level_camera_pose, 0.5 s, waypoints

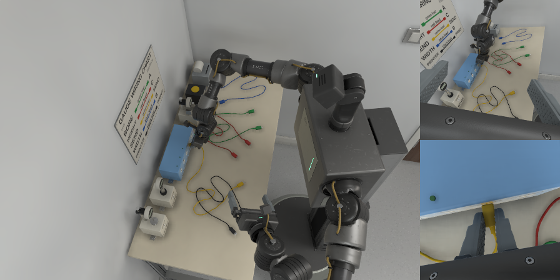R -206 1464 897, -42 90 10, 22 -1 97, 15. L 37 1015 417, -21 36 91, 90 42 4, 110. Base. Camera 2345, -7 85 53, 100 8 0
R449866474458590510522499597015 L509754354479536591590542504110 B500500500

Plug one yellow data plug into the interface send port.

R449866474458590510522499597030
